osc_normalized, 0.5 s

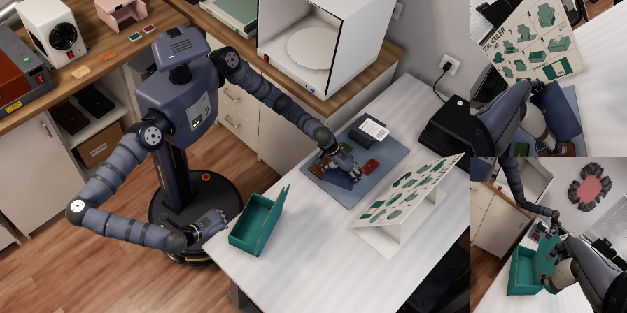R 416 -280 1053, 9 41 -91, 20 88 42, 17, tips 15 24 125, 15 69 125, 6 43 75, -10 40 66, -22 39 59. L 643 221 913, 1 0 -100, -98 -19 -1, 96, tips 14 22 117, 21 -116 118, 4 -117 118, -12 -117 115, -28 -109 99. Base. Camera 869 -772 2418, -34 45 -82, 81 59 -1

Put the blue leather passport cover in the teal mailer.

[0.000, 0.000, 0.000, 0.000, 0.000, 0.000, 0.64, 0.000, 0.000, 0.000, 0.000, 0.000, 0.000, 0.000, 0.000, 0.000, 0.000, 0.000, 0.000, 0.000, 0.000, 0.000, -0.320, -0.135, -0.002, 0.001, 0.001, -0.564, -1.00, -0.001, -0.026, 0.004, -0.001, 0.006, -0.003, -0.005, 0.012, 0.001, 0.000, 0.000, 0.000, 0.000, 0.000, 0.000, 0.000, 0.000, 0.000]
